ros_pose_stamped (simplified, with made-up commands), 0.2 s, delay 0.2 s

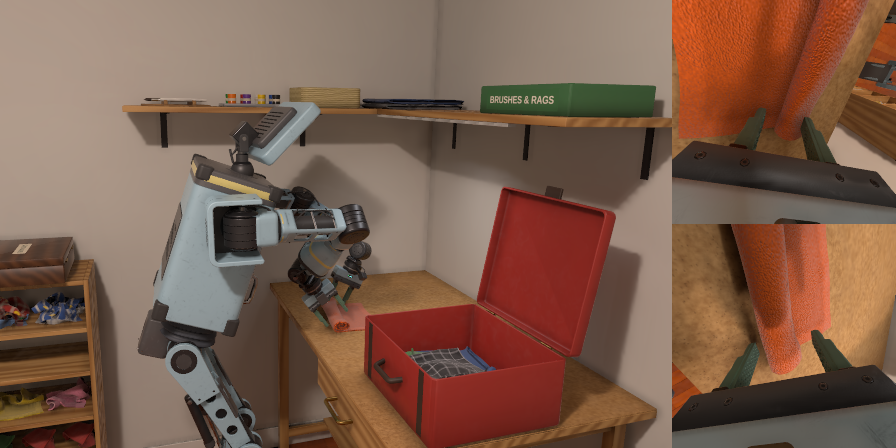R 387 30 46, 58 -1 -81, 81 -1 58, 74. L 442 209 37, -44 0 -90, -90 0 44, 50. Base. Camera -142 -1782 767, 27 94 -21, 96 -28 2
right_pose: {position: {x: 0.3867, y: 0.0303, z: 0.0460}, orientation: {x: 0.678, y: 0.669, z: 0.213, w: 0.220}}
right_gripper: {position: 0.0736}
left_pose: {position: {x: 0.4416, y: 0.2094, z: 0.0365}, orientation: {x: 0.687, y: -0.690, z: -0.158, w: 0.162}}
left_gripper: {position: 0.0502}
base: {forward: 0.0000, left: 0.0000, turn_left: 0.000}

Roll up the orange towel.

right_pose: {position: {x: 0.3870, y: 0.0300, z: 0.0390}, orientation: {x: 0.673, y: 0.663, z: 0.231, w: 0.235}}
right_gripper: {position: 0.0656}
left_pose: {position: {x: 0.4415, y: 0.2092, z: 0.0361}, orientation: {x: 0.687, y: -0.690, z: -0.158, w: 0.162}}
